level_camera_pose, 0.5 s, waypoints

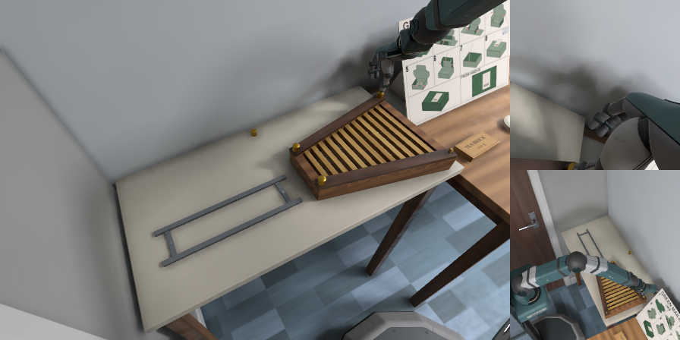R 313 507 711, 0 100 -1, -9 1 100, 51, tips 15 20 125, 24 86 127, 6 86 126. Base. Camera 594, -7 78 63, 100 9 0
R578627428500600499491501600051t500500500i500500500m500500500 B500500500

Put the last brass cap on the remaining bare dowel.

R573623425500600500487500599096t500468499i500520497m500521499
